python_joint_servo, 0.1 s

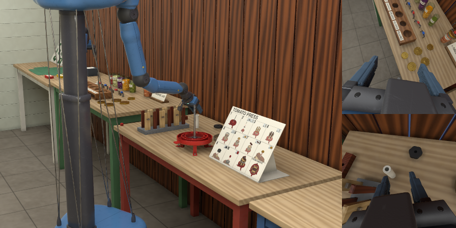R joints 12 7 72 12 -36 -17, 611 -302 892, 69 -2 -73, -3 -100 0, 46. L joints 38 8 129 0 -95 0, 462 510 1196, 52 41 -74, 62 -79 0, 94. Torso joints 845. Base. Camera -1990 -2090 1673, 77 59 -25, 61 -79 0
right.servo_j([0.211, 0.120, 1.254, 0.212, -0.632, -0.304])
right.gripper.move(0.046)
left.servo_j([0.662, 0.142, 2.244, -0.002, -1.654, -0.001])
left.gripper.move(0.094)
torso.move(0.845)
base.move(0.000, 0.000, 0.000)

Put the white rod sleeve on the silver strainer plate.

right.servo_j([0.211, 0.113, 1.265, 0.212, -0.635, -0.303])
left.servo_j([0.667, 0.140, 2.250, 0.002, -1.656, -0.004])
base.move(0.021, -0.014, 0.036)
